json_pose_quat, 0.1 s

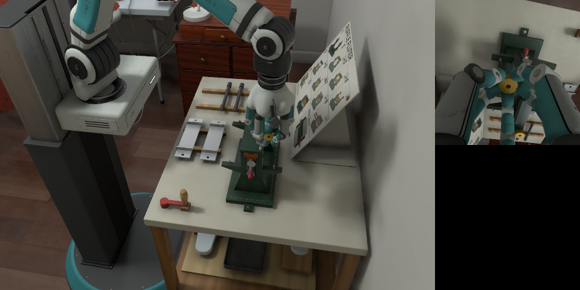R 569 -160 228, 1 -1 -100, -72 70 -1, 22, tips 0 -18 147, 18 -6 147, 12 16 147, -11 15 146, -17 -5 146. Base. Camera 614 -864 835, -18 72 -67, 98 20 -5
{"arm": {"position": [0.569, -0.160, 0.228], "rotation": [0.003, -0.390, 0.921, -0.006], "gripper": 0.022, "thumb": [0.000, -0.018, 0.147], "index": [0.018, -0.006, 0.147], "middle": [0.012, 0.016, 0.147], "ring": [-0.011, 0.015, 0.146], "little": [-0.017, -0.005, 0.146]}, "base": [0.000, 0.000, 0.000]}

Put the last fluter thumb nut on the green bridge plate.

{"arm": {"position": [0.552, -0.151, 0.224], "rotation": [-0.002, -0.471, 0.882, -0.002], "gripper": 0.007, "thumb": [0.000, -0.008, 0.142], "index": [0.004, -0.003, 0.139], "middle": [0.003, 0.006, 0.140], "ring": [-0.002, 0.006, 0.140], "little": [-0.006, -0.003, 0.140]}}
